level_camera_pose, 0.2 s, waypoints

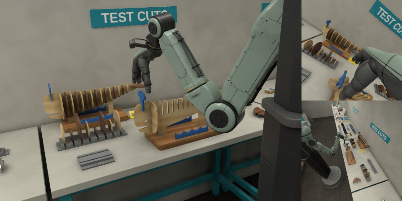R -47 253 988, -7 100 4, -38 -6 92, 115, tips 20 -11 148, 27 125 149, 5 124 150, -16 124 145. Base. Camera 1307, -2 31 95, 100 5 0
R488563497493600504462494592115t500500500i500500500m500500500r500500500 B500500500

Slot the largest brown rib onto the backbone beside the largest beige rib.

R476560498494600504463494593115t500500501
